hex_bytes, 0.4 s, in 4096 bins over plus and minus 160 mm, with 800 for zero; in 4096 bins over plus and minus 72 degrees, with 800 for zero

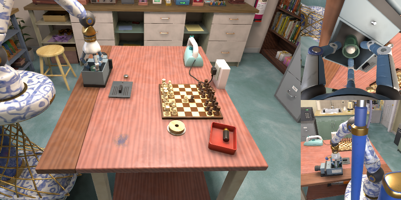R -293 540 995, -1 100 0, 100 1 -2, 55, tips 0 -36 146, 31 18 147, -31 18 146. Base. Camera 637, 1 61 79, 100 -2 0

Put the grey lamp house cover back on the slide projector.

74E92B5D2800800800ACD8008418007BF7DD8018317E2801800800800
